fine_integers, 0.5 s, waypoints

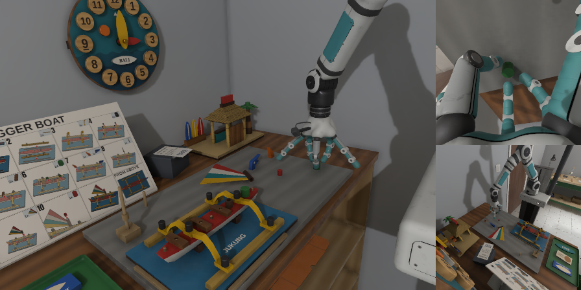R 468 -243 45, 0 0 -100, 31 -95 0, 39, tips 0 -28 147, 113 -36 129, 16 22 146, -16 22 147, -113 -36 129. Base. Camera 119 589 432, 64 -69 -35, -75 -66 -6
46777,-24304,4476,-31022,-4933,47,3911,0,-2758,14668,11258,-3641,12894,1637,2209,14631,-1648,2214,14671,-11305,-3630,12907,0,0,0

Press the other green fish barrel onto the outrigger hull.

46791,-24332,4160,-31029,-4935,25,3089,0,-2258,14668,11262,-3651,12885,1336,1909,14631,-1348,1814,14671,-11317,-3626,12934,-3,0,0
